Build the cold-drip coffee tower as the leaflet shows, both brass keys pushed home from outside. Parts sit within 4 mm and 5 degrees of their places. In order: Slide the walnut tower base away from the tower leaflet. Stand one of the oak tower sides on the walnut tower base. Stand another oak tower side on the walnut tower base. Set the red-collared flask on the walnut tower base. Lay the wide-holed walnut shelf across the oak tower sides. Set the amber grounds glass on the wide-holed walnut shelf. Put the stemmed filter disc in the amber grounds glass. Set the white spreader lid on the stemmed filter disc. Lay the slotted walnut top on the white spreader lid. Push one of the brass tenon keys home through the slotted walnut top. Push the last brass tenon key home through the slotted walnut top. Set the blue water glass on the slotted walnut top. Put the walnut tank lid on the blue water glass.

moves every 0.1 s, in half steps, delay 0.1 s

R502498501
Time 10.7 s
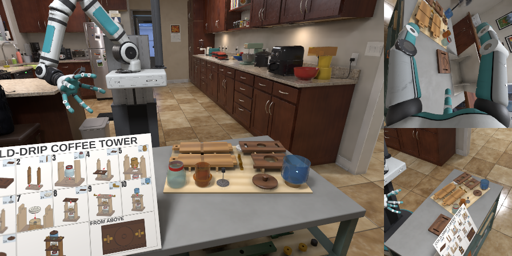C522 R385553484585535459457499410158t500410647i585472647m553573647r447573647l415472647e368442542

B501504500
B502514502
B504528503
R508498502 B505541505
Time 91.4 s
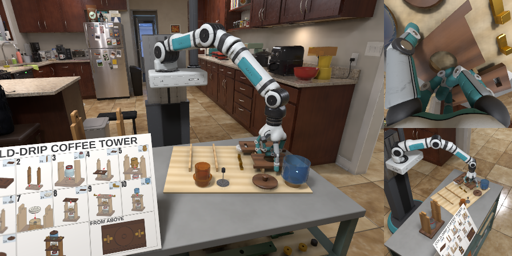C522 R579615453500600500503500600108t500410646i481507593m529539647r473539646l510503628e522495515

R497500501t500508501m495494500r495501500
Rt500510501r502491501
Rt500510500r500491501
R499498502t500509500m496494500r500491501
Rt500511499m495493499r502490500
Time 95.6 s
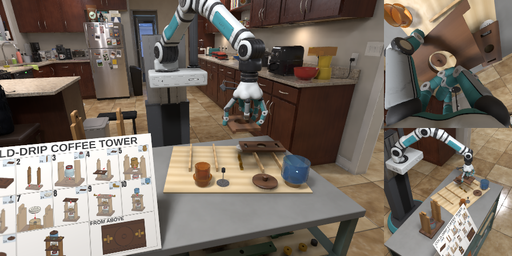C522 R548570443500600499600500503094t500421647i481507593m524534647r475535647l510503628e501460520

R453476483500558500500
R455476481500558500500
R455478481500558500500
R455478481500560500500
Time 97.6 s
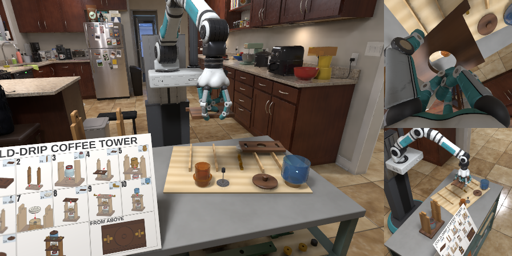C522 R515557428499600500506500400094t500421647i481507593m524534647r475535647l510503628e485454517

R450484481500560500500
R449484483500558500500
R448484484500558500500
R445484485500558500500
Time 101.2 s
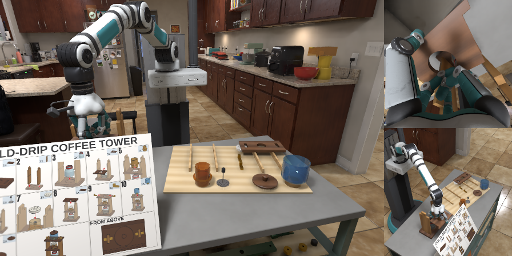C522 R420573409501600501490499599094t500421647i481507593m524534647r475535647l510503628e443475502

R501548503
R501546503
R501538503
R501524503
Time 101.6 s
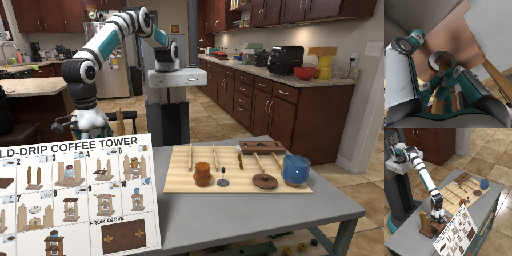C522 R420584409501600501490499599094t500421647i481507593m524534647r475535647l510503628e443480500

R499510502
R501502503
hold
hold
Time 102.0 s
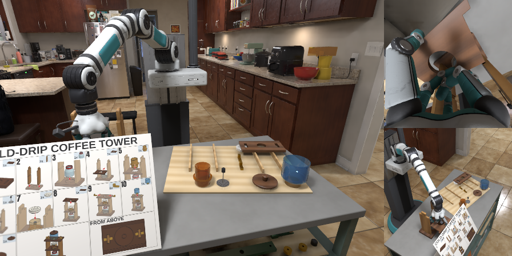C522 R420586409501600501490499599094t500421647i481507593m524534647r475535647l510503628e443482499

hold
hold
hold
R503498502
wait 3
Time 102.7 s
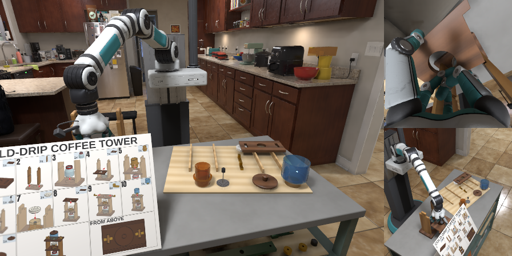C522 R420586409501600501490499599094t500421647i481507593m524534647r475535647l510503628e443482499

R499498504
R500498507
R499498509
R498496511
R498496511
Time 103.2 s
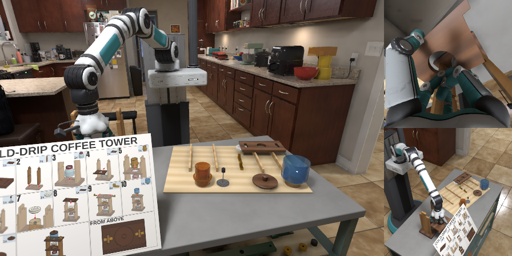C522 R420587410501600501490499599094t500421647i481507593m524534647r475535647l510503628e443481500

R498496511
R497498512
R495498511
R495498511
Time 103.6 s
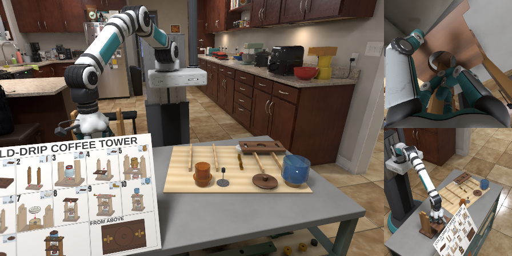C522 R419587412501600501490500599094t500420647i481507593m524534647r475535647l510503628e442479501

R498498511
R499498512
R499498512
R501500510
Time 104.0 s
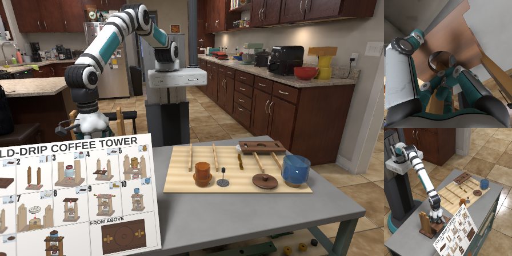C522 R419587414501600501490500599094t500420647i481507593m524534647r475535647l510503628e442477501

hold
R502498504
R501498503
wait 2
R502498497
R505496489497500501500
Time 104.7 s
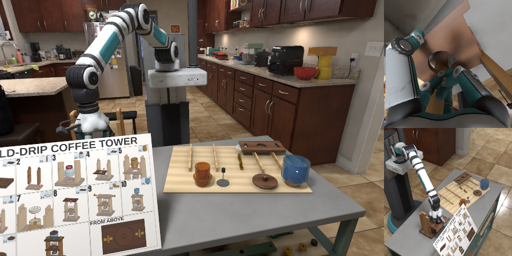C522 R419587415501600501490499599094t500420647i481507593m524534647r475535647l510503628e442477502

R506496484
R506496484499500502500
R506498484
R506496484499500502500
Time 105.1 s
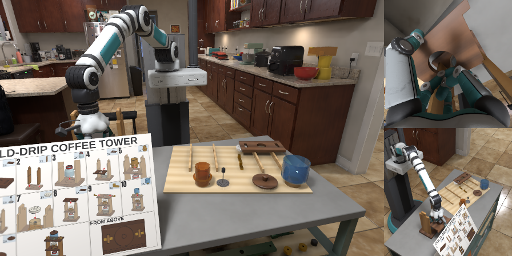C522 R420587412500600500490500599094t500420647i481507593m524534647r475535647l510503628e443479500

R503496492
R501494498
hold
hold
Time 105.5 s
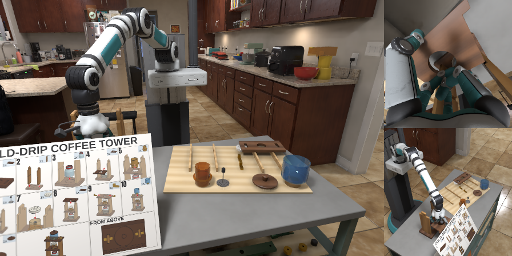C522 R420587409499600500490500599094t500420647i481507593m524534647r475535647l510503628e443481500

hold
R502496501
R503494499
R503496502500498500500
R500498507
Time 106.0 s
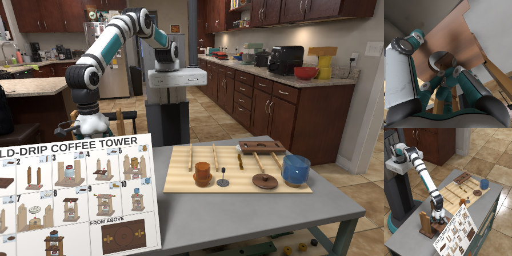C522 R421586409499600500490500599094t500420647i481507593m524534647r475535647l510503628e443481499

R499498512
R498496511
R495496511
R493498510
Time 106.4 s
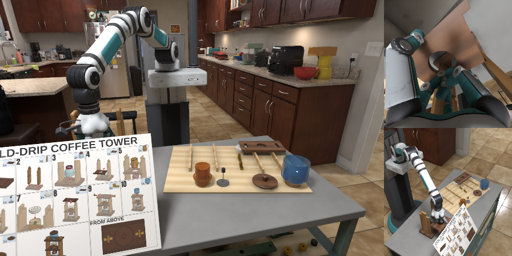C522 R420586410499600500489500599094t500420647i481507593m524534647r475535647l510503628e443479500

R495498511
R497498512
R498498513
R499498512
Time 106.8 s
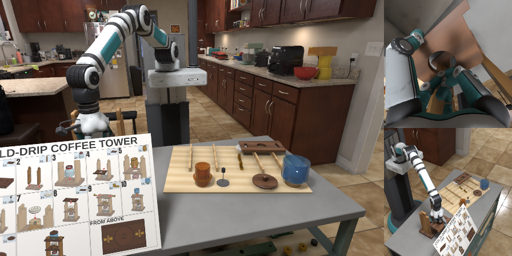C522 R419587412499600500489500599094t500420647i481507593m524534647r475535647l510503628e443478501

R501500510
R501502506
R501500503
hold
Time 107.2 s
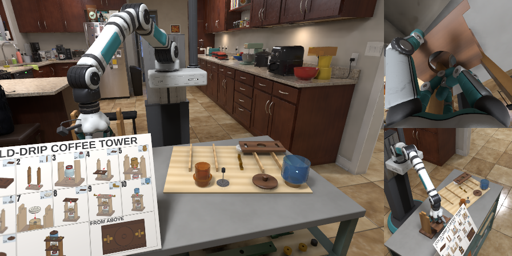C522 R419587414499600500489500599094t500420647i481507593m524534647r475535647l510503628e443477501

hold
R500498514500494500500
R501498527499490502500
R500498536499490502500
R496498538500492500500
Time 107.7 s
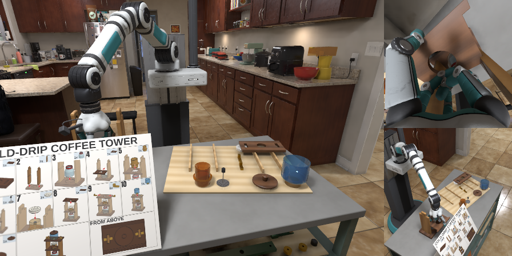C522 R419587416499600500485500599093t500420647i481507593m524534647r475535647l510503628e443474503

R495498540500496500500
R494500542
R493498543
R492498540
